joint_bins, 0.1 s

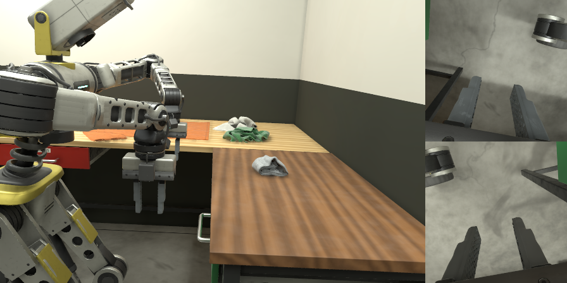R joints 97 64 -107 129 86 -80 -24, 337 -234 856, 0 0 -100, 100 -2 0, 39. L joints 109 53 -121 128 90 -71 -19, 337 197 856, 0 0 -100, -100 2 0, 36. Torso joints 348. Base. Camera 455 -966 1184, 2 97 -22, 100 -1 5

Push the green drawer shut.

done
